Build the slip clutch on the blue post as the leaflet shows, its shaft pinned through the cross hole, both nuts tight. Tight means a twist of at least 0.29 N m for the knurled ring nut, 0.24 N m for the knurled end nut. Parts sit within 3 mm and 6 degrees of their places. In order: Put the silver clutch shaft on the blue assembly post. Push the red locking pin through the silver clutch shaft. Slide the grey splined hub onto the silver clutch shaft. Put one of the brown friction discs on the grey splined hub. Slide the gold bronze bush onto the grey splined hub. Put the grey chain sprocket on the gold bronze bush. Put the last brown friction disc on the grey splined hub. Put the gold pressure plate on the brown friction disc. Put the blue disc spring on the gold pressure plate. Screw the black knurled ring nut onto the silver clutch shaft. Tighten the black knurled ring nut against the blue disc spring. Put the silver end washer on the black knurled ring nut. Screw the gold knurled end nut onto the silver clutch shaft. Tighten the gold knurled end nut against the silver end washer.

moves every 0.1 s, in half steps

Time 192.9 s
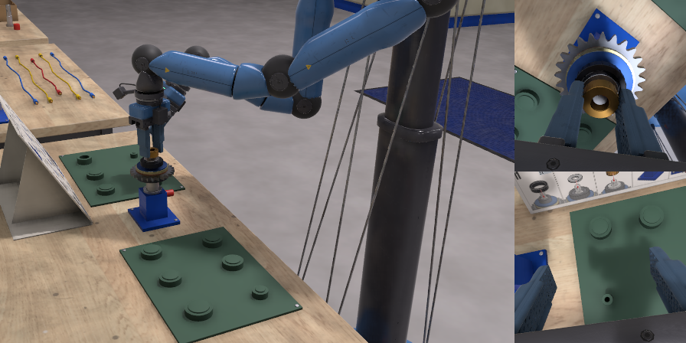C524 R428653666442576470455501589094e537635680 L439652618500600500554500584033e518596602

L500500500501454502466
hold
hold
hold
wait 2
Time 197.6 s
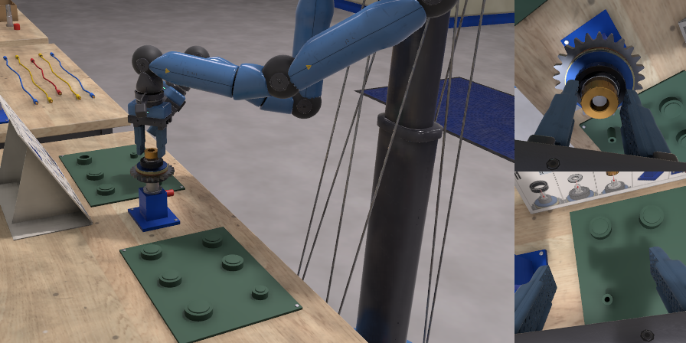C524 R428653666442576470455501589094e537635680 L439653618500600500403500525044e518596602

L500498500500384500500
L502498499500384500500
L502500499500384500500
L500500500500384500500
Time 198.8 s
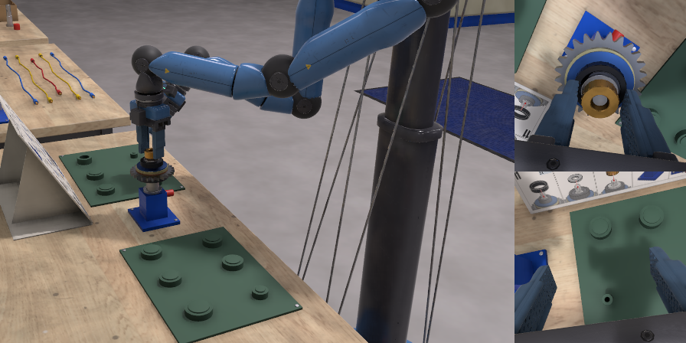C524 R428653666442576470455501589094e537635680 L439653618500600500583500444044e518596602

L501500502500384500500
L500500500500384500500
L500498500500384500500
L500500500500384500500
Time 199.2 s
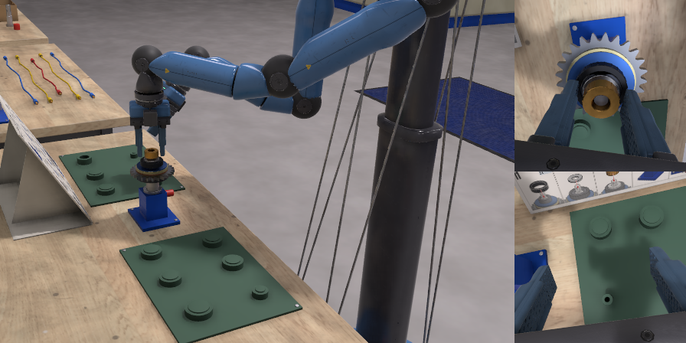C524 R428653666442576470455501589094e537635680 L439653618500600500595500530044e517596602

L500500500500386500460
L500498500500400500460
L500498500500420500460
L502500499500454500500
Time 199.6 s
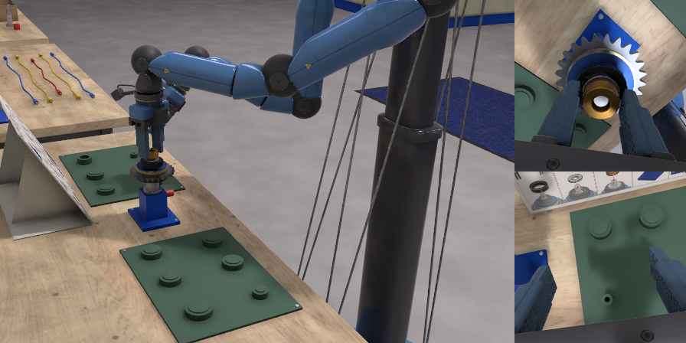C524 R428653666442576470455501589094e537635680 L439653618500600500548500588034e517596602

L502500499501486502466
L500500500
R500498500
hold
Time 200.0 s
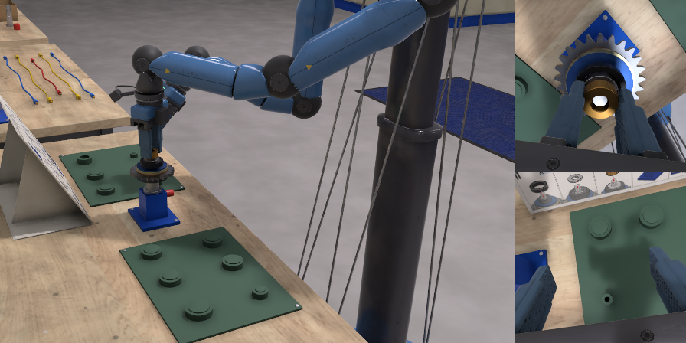C524 R428653666442576470455501589094e537635680 L439653618500600500543500590033e518596602

L500500500500500500500
hold
hold
L500500500500550500500
L500500500500600500500
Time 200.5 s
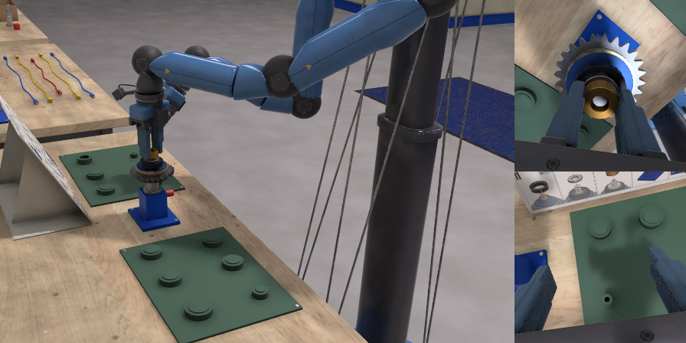C524 R428653666442576470455501589094e537635680 L439653618500600500556500583033e518596602

L500500500500614500500
L500500500500616500500
L499500498500616500500
L499500498500616500500
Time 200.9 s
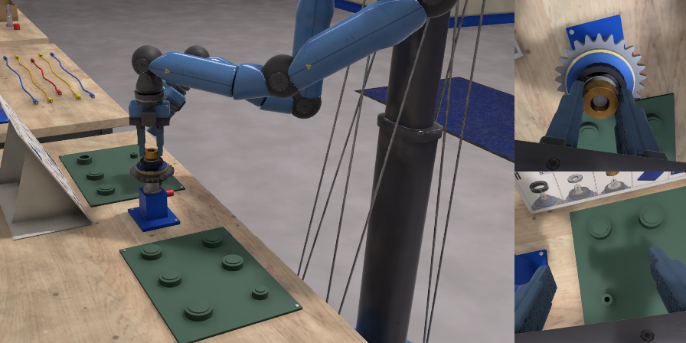C524 R428653666442576470455501589094e537635680 L439653618500600500600500497033e517596602

L500500500500616500500
L500500500498618501500
L499500498500618500500
L499500498500616500500
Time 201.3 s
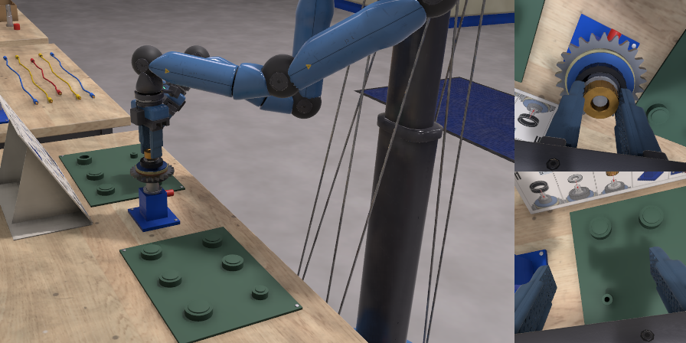C524 R428653666442576470455501589094e537635680 L439653618500600500560500420033e517596602

L500500500500616500500
L500500500500616500500
L500500500500616500500
L500500500500616500500
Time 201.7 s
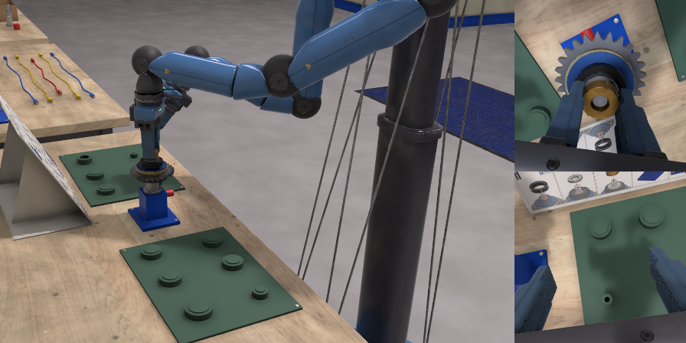C524 R428653666442576470455501589094e537635680 L439653618500600500475500403033e517596602

L500500500500616500500
L500500500500616500500
L500500500500616500500
L500500500500618500500
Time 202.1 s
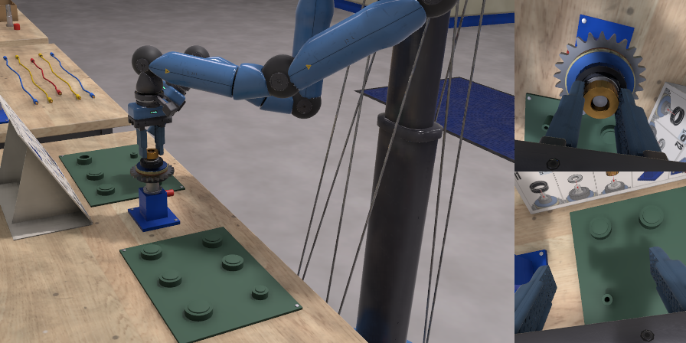C524 R428653666442576470455501589094e537635680 L439653618500600500409500459033e517596602

L500500500500618500500
L500500500500616500500
L500500500500616500500
L500500500500616500500
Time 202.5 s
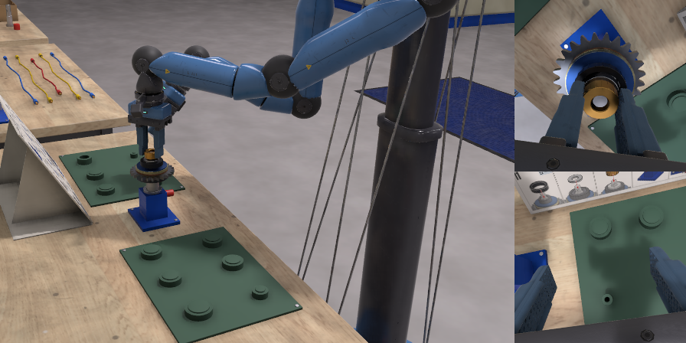C524 R428653666442576470455501589094e537635680 L439653618500600500411500546033e518596602

L500500500500616500500
L500500500500614500511
L500500500500600500500
L500500500500580500500
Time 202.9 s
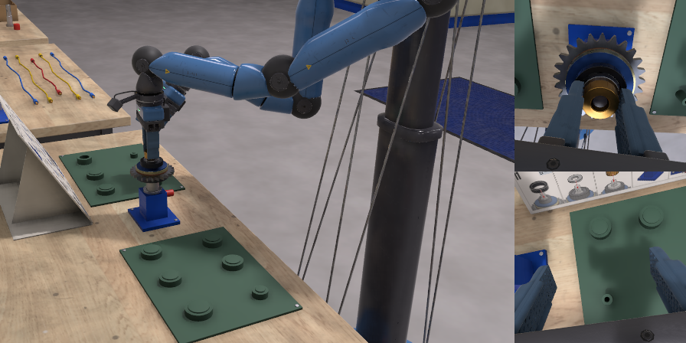C524 R428653666442576470455501589094e537635680 L439653618500600500471500596041e518596602

L500500500500546500500
hold
L500498500500502500500
hold
hold
